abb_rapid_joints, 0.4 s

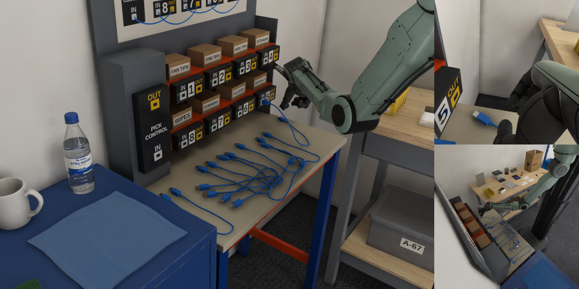R joints 27 26 71 -28 -64 80, 672 -385 82, 41 -3 -91, -8 -100 -1, 11, tips 22 35 129, 23 78 130, 8 53 87, -14 48 78. Torso joints 735. Base. Camera -176 830 714, 63 -61 -48, -69 -72 2
MoveAbsJ [27.5,25.7,71.4,-28.0,-64.1,80.4], vmax, fine, tool0;
g_MoveTo 11.4;
Set_thumb [21.7,34.9,128.5];
Set_index [23.2,78.0,130.4];
Set_middle [7.9,52.8,87.1];
Set_ring [-13.5,48.1,78.3];
Set_torso [734.9];
Set_base [0.0,0.0,0.0];

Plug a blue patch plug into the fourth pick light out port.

MoveAbsJ [26.3,29.4,56.1,-32.6,-55.3,88.7], vmax, fine, tool0;
g_MoveTo 11.6;
Set_thumb [21.3,34.7,128.1];
Set_index [23.0,77.9,130.3];
Set_middle [7.9,52.6,89.6];
Set_ring [-13.5,48.2,79.7];
Set_base [0.1,0.0,0.0];
